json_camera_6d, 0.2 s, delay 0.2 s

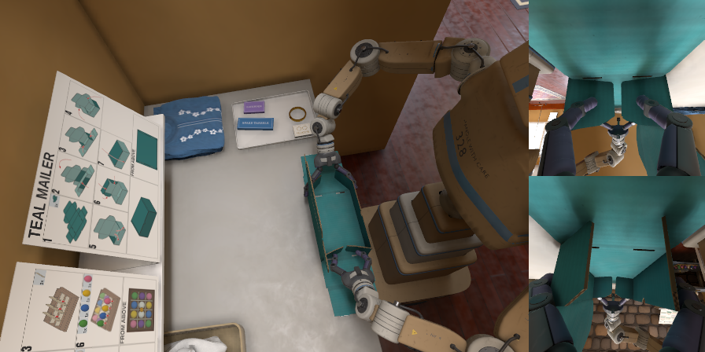R 239 56 1182, 17 96 21, 99 -17 -1, 126, tips 0 -90 135, 0 86 138. L 268 258 1075, -5 -38 93, -99 17 1, 58, tips 0 37 146, 0 -37 146. Base. Camera 1942, -9 -45 -89
{"right": {"position": [0.239, 0.056, 1.182], "rotation": [-0.030, -0.212, 0.977, 0.985, -0.171, -0.007], "gripper": 0.126, "thumb": [0.000, -0.090, 0.135], "index": [0.000, 0.086, 0.138]}, "left": {"position": [0.268, 0.258, 1.075], "rotation": [0.163, 0.911, 0.378, -0.985, 0.171, 0.014], "gripper": 0.058, "thumb": [0.000, 0.037, 0.146], "index": [0.000, -0.037, 0.146]}, "base": [0.000, 0.000, 0.000]}

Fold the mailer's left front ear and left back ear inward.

{"right": {"position": [0.240, 0.057, 1.183], "rotation": [-0.034, -0.211, 0.977, 0.984, -0.177, -0.004], "gripper": 0.126, "thumb": [0.000, -0.088, 0.136], "index": [0.000, 0.084, 0.139]}, "left": {"position": [0.267, 0.261, 1.074], "rotation": [0.162, 0.911, 0.380, -0.985, 0.170, 0.012], "gripper": 0.059, "thumb": [0.000, 0.038, 0.146], "index": [0.000, -0.037, 0.146]}, "base": [0.000, 0.000, 0.000]}
